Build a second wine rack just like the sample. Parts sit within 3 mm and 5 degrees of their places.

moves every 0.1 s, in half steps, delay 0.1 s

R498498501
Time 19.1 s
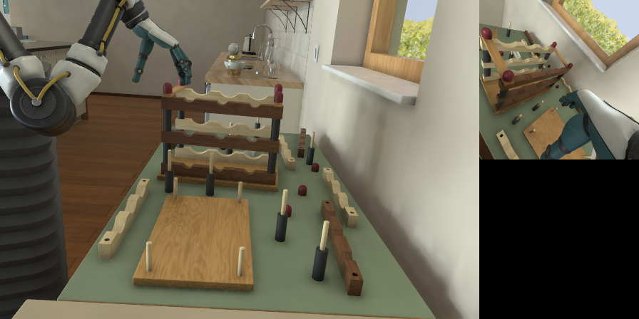C519 R453531489500600500592500539096t515488623i521606624m504606625r487607622l472604602e410540429

hold
Ri501500500r500489501l500498501
R498496504i502500500m501500500r500458494l502476507
Ri502500500m502500500r502437467l506446496
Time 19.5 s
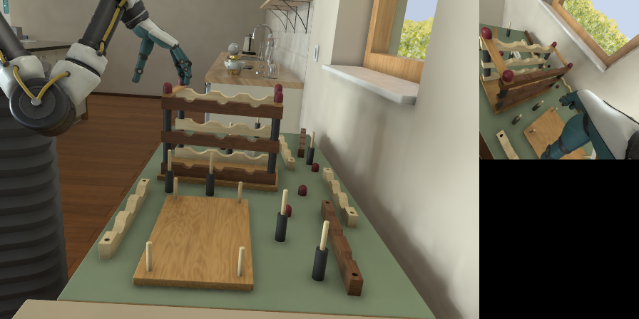C519 R453531488500600500592500539096t515488623i522605624m504606625r487599622l472602603e410540429

Rm502500500r503450448l507440468
Rl505463455
Rl501489465
Rl500500486
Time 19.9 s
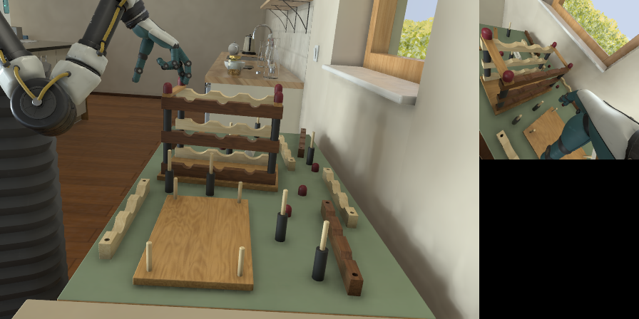C519 R453530489500600500592500539096t515488623i523606624m506606625r490539572l479538570e410540429

Rt500501500i500499500m500499500r500501495l500501494
R502496496500502500500t500512501i500485501m500488500
R512492488500504500500
R531498470500508500500t500514501i501487500m500488500
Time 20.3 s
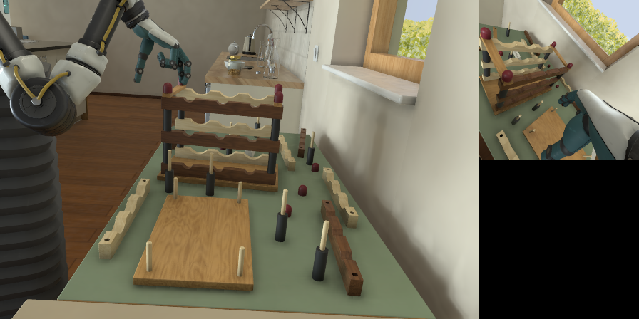C519 R453530488500600500592500538088t515495624i523596626m506599625r490540567l479539560e411539429

R553514445500514500500t500512500i501489500m500488500
R570528426498520501500t500513500i500488500m500488500
R577530417498524501500t500512500i500488500m500488500
R576526416498526501500t500511500i500495500m500488500
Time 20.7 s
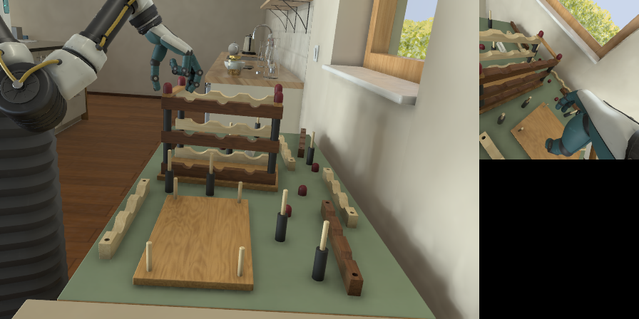C519 R464534477499600500596501529057t515511624i524580625m506584625r490540566l479539560e411533415

R574524414497526499500t500503500i500495500m500495500
R571522411497524499500t500502500m500495500
R571520409497524499500t500503500
R569520405498526501500t501513498i499494499m500493498r500500498l500500499
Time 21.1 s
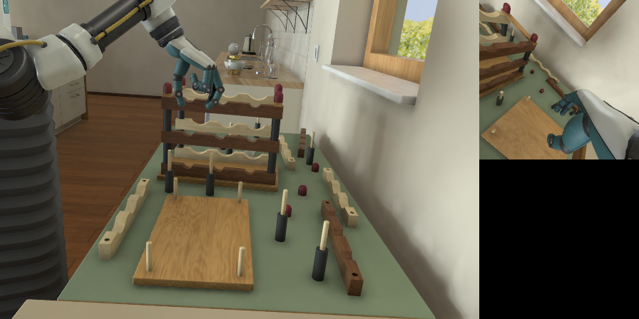C519 R479539459498600498599502512042t515517625i524574625m506575625r490540566l479539560e410523402

R567520405500526500500t500501500i500499500m500499500r500500499l501500500
R563520402499524498500t500499500i500501500
R561520399499524498500r500500501
R556520399499524498500
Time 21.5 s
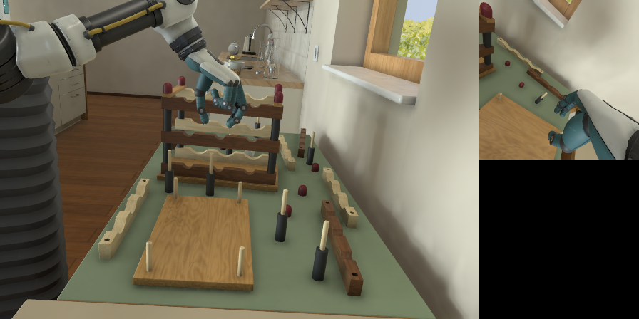C519 R492543440497600499600502496037t515521624i523573625m506573625r490540565l479539560e409515394

R554520396499524498500
R552520395499524498500
R549520394499524498500
R544520395501524497500
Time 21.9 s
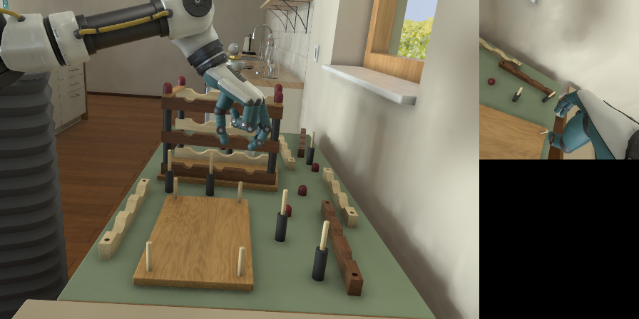C519 R503548420498600499598502480038t515520624i524573625m506573625r490540566l479539560e409510390

R541520392501524497500
R536516397500524496500
R531514407498522497500
R522512424498518497500
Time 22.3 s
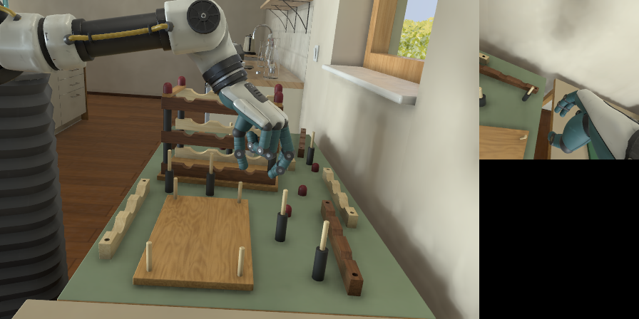C519 R511552399499600500593501464038t515520624i524573625m506573625r490540566l479539560e410508390

R516510441499514498500
R508504463499508498500
R502500485
hold
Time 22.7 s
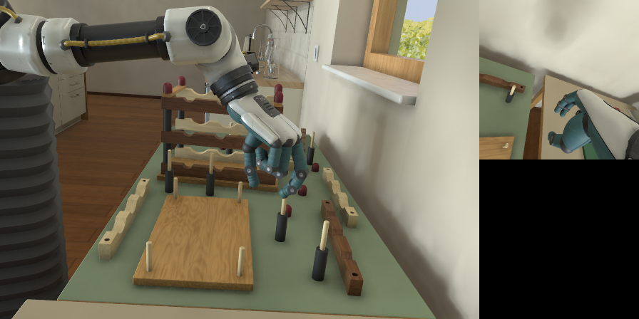C519 R514555388500600500590500457038t515520624i524573625m506573625r490540566l479539560e412508391

hold
hold
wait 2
R497494502
R496492505
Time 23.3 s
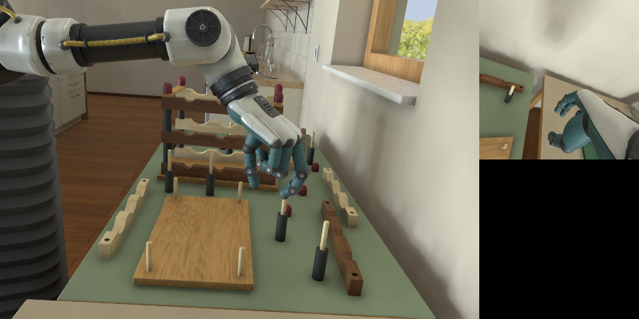C519 R514555388500600500590500457038t515520624i524573625m506573625r490540566l479539560e412508391

hold
hold
hold
B501499503
B502494514
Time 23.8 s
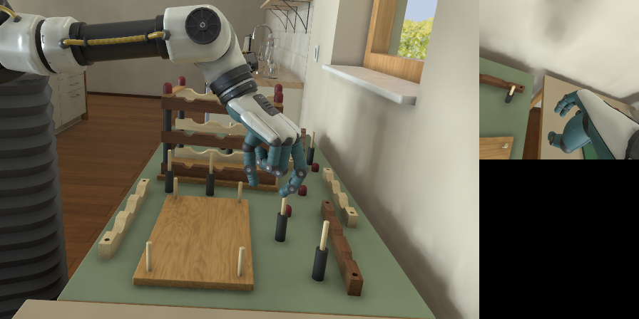C519 R514554389500600500590500457038t515520624i524573625m506573625r490540566l479539560e412507391

B505486530
B508479546
B511473559
B512470566
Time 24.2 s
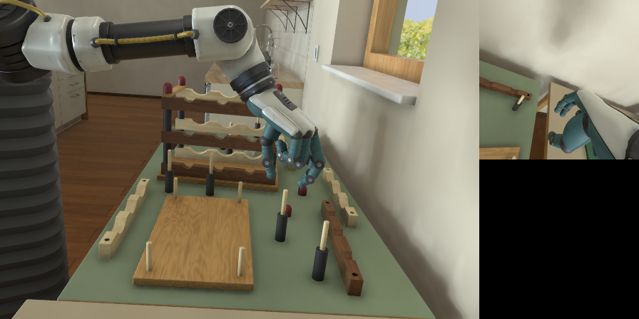C519 R525553399500600500593499464038t515520624i524573625m506573625r490540566l479539560e424507393

R502498503500500500500 B513469569
B512470566
R494492506 B511473560
B509478551
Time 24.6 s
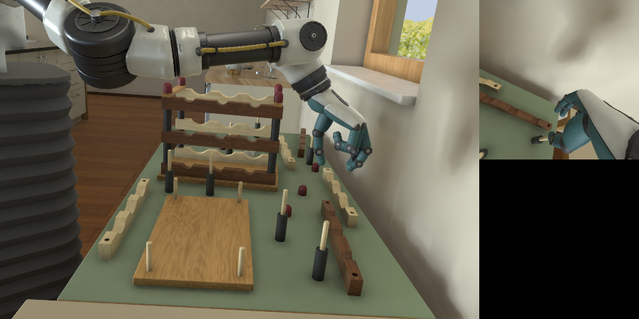C519 R551555426500600500599500483038t515520624i524573625m506573625r490540566l479539560e451507401

B506485535
B503492519
hold
hold
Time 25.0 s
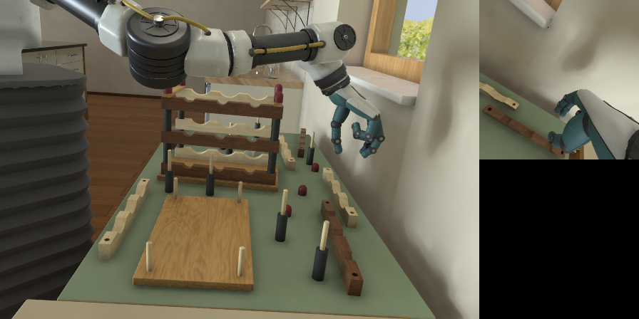C519 R562555446500600500600500494038t515520624i524573625m506573625r490540566l479539560e466507408

hold
hold
hold
R500500500
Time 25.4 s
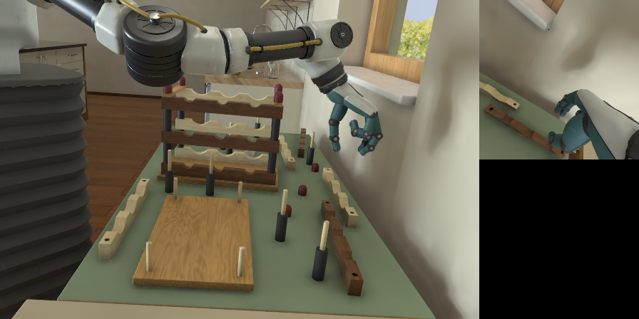C519 R561554446500600500600500495038t515520624i524573625m506573625r490540566l479539560e466507409

R498504501e501508502
R496516500e501520502
R496532500e502536499
R496544500e502546499
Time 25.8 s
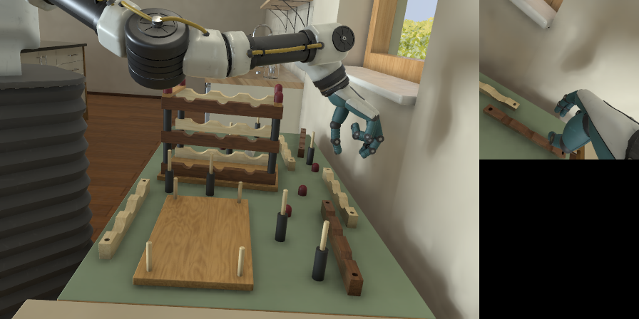C519 R562556445500600500600500494038t515520624i524573625m506573625r490540566l479539560e466509409

R498554501e503552501
R498552501e503550501
R497546502e503548501
R496542500e503544498
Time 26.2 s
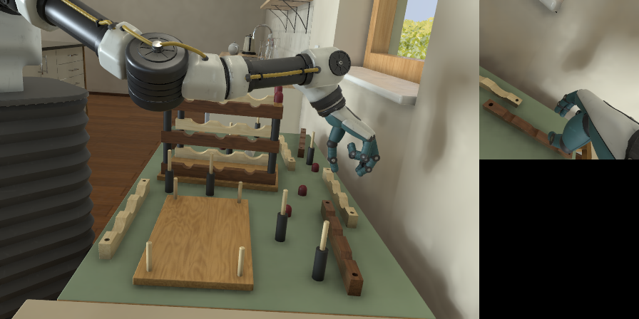C519 R561567445500600500600500494038t515520624i524573625m506573625r490540566l479539560e466518408

R496540500e504544500
R497542499498500501500e504544500
R498542501e504544500
R498540501500500500500e503542498
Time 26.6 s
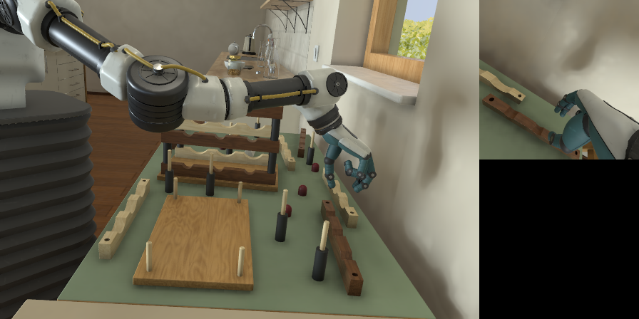C519 R561576445500600499600500494038t515520624i524573625m506573625r490540566l479539560e467527408

R498540501e504540495
R497542499e504540495
R496542500e504540495
R496538500e504538495
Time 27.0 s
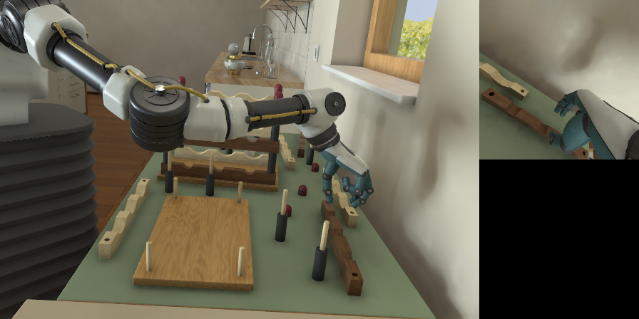C519 R561585445500600499600500494038t515520624i524573625m506573625r490540566l479539560e467535407

R497534499e506534494
R498524501e507528491
hold
hold
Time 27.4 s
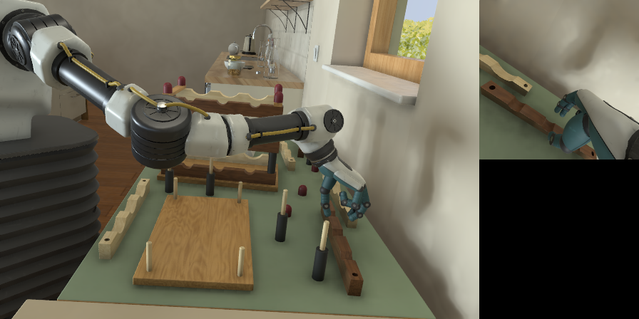C519 R561592445500600499600500494038t515520624i524573625m506573625r490540566l479539560e468541405

hold
hold
R496502500500500500500
hold
